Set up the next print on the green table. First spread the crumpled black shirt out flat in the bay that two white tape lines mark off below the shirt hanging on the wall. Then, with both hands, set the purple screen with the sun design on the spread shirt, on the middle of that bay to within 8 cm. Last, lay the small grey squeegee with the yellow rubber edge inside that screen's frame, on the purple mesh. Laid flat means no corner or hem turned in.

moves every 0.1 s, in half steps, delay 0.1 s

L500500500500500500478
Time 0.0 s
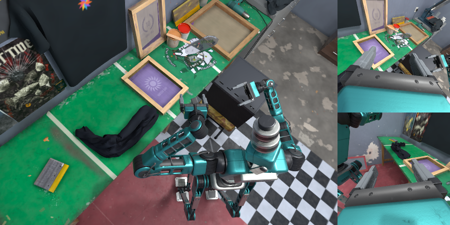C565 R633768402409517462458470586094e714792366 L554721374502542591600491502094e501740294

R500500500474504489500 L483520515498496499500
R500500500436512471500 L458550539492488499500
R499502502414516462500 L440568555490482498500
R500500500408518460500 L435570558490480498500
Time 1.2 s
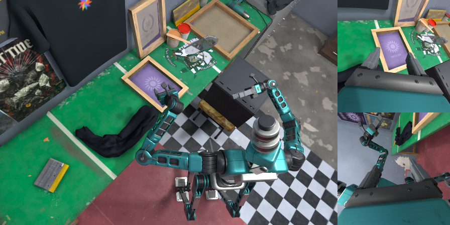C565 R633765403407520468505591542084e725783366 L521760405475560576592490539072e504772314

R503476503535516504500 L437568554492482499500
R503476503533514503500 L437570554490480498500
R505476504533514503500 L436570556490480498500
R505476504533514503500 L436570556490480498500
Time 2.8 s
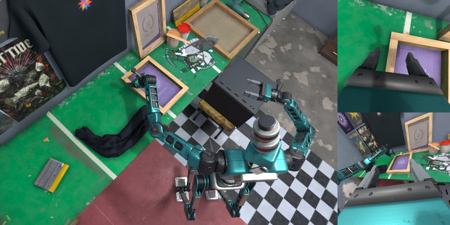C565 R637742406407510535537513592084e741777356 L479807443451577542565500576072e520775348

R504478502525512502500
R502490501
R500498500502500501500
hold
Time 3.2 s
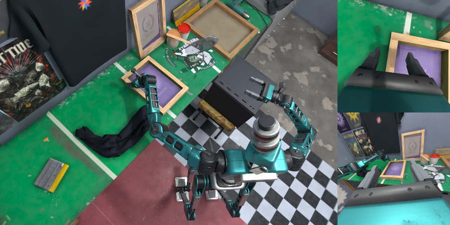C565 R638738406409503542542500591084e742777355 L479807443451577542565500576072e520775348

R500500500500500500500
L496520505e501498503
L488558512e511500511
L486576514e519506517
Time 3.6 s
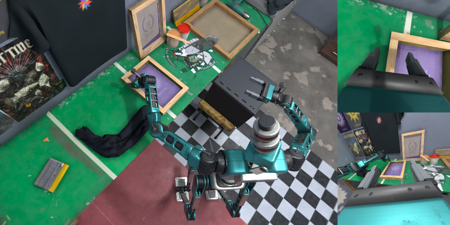C565 R638738406409503542542500591084e742777355 L478813444451577542565500576072e521775349

L493568506e515510511
L499546502e507504503
L498520499e502500501
Le501502498
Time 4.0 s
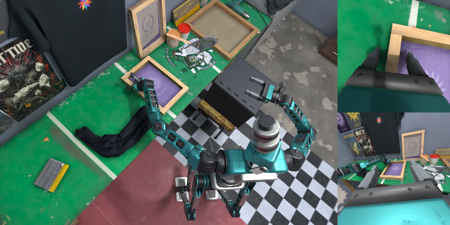C565 R638738406409503542542500591084e742777355 L476824445451577542565500576072e524776351

L500500500500502500500
L502500501500502500460
L500500500500500500460
L500500500500500500460
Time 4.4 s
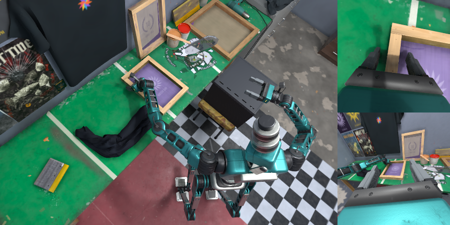C565 R638738406409503542542500591084e742777355 L476824445452577542566500575064e523776351

L500500500500500500460
L500500500500500500460
L500500500500500500460
L500500500500500500463
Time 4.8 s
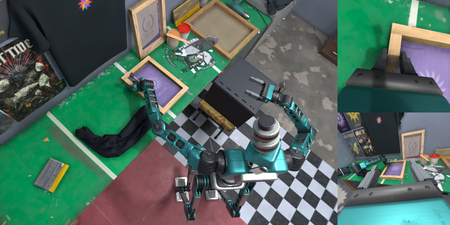C565 R638738406409503542542500591084e742777355 L476824445452577542566500575034e523776351

hold
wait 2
L527500507
L556500512500502500500
L569498516
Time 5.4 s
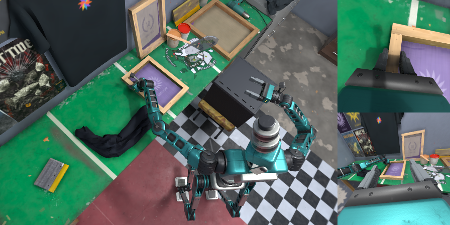C565 R638738406409503542542500591084e742777355 L478824445451577542566500575034e524776351

L563498515
L563498515500504500500
L564498513
R500500500 L564498513501504498500e505494509
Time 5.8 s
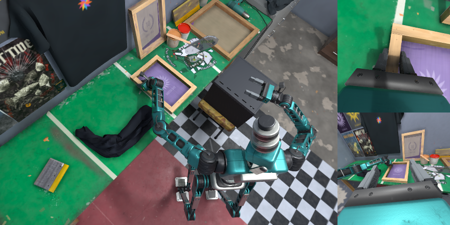C565 R638738406409503542542500591084e742777355 L493824448452576543566500575034e525779351

L563498515501504498500
L563496515
L561496514501504498532e509494515
L537496509e502490510
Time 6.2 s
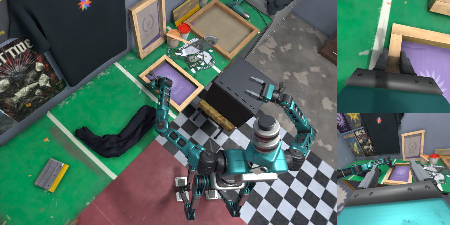C565 R638738406409503542542500591084e742777355 L509824452453577544568500573034e528778355

L511498500500500500500e499494502
hold
L498502499
hold
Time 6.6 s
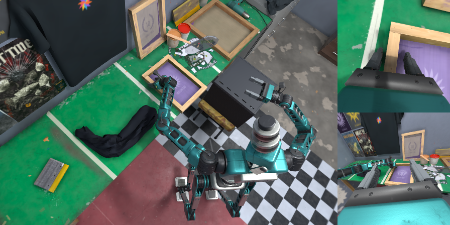C565 R638738406409503542542500591084e742777355 L512823452453576544568500573066e528777355

L498494499
L503458497
L508416492
L511398489
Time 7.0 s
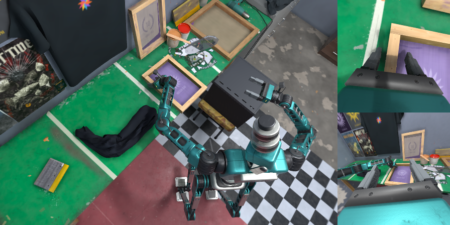C565 R638738406409503542542500591084e742777355 L512819452453577544569500573066e527776355

L510408491
L506444496
L501482498
hold
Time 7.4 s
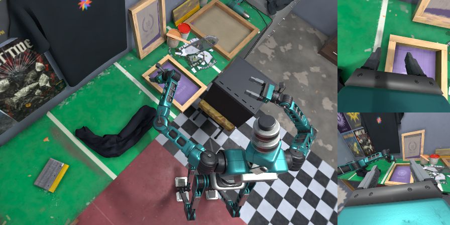C565 R638738406409503542542500591084e742777355 L514801450453577544569500573066e524769355

hold
L476484475500498500478
L448472448502494501500
L431478432502492501500
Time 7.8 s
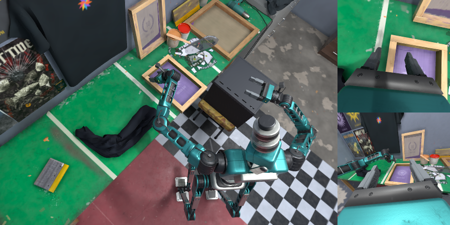C565 R638738407409503542542500591084e742777355 L512799448453577544568500573066e522769353

L428494429500490500500
L425498426499490502500
L423498425499490502500
L423498425502490501500
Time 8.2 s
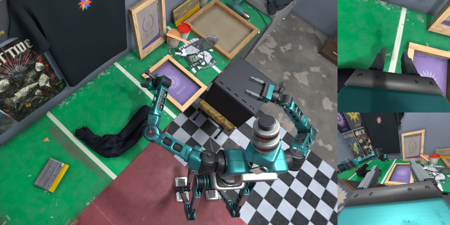C565 R638738406409503542542500591084e742777355 L496796432449576541563500578044e511767338

L425498426502490501500
L425498426499490502500
L425498426499492502500
L425498426500492500500
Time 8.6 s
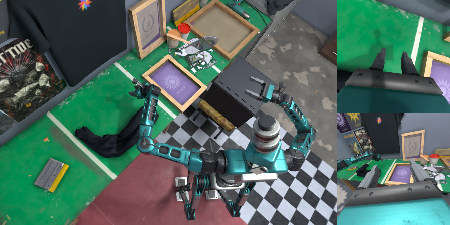C565 R638738406409503542542500591084e742777355 L476796414445575537556500583044e502760318

L425498426502490501500
L427498426501490503500
L427498424499490502500
L425498424500490500500
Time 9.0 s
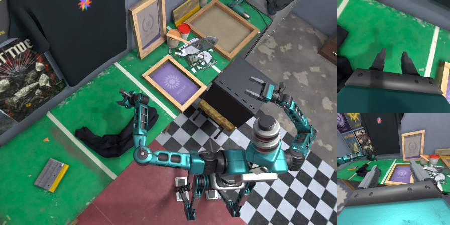C565 R638738406409503542542500591084e742777355 L460795397441574534550500587044e500751304

L425498426502490501500
L425496426501490503500
L425496426499492502500
L425500424500492500500
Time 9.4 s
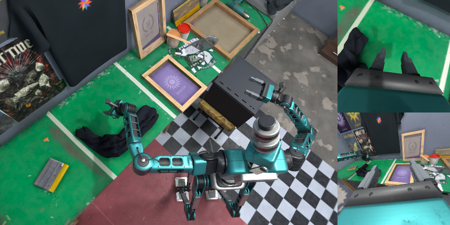C565 R638738406409503542542500591084e742777355 L445795383438573530544500590044e500744296

L425504426502490501500e505484476
L424518432501490503500e504496486
L429536442499492502500e499506502
L444562464500494500500e494522519
